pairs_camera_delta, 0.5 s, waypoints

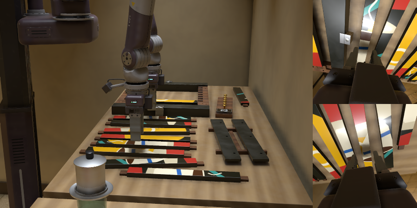R -56 85 1158, 0 96 27, -10 27 -96, 51. L -16 4 1469, 1 96 27, -6 27 -96, 42. Base. Camera 456, 0 -96 -26

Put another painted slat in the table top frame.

R: position x=+0 y=+0 z=+0 | L: position x=+1 y=+44 z=+16 rotation rx=+0.0 ry=+0.0 rz=-0.1 | base forward=+0 left=+0 turn_left=+0.0
